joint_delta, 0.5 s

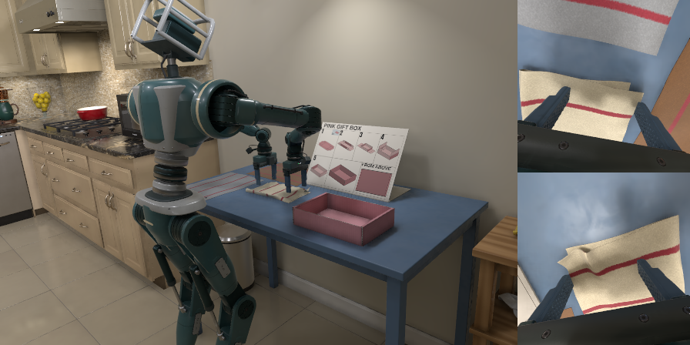R joints 77 21 -106 74 83 -67 -34, 508 -102 832, 1 -1 -100, -100 -1 -1, 91. L joints 79 17 -110 72 87 -65 -32, 508 80 832, 0 0 -100, 100 0 0, 91. Torso joints 454. Base. Camera -717 -1188 1374, 65 70 -28, 72 -69 -7

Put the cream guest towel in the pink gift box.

R514473506440537486287491 L512537506605478500740491 T501 B500500500
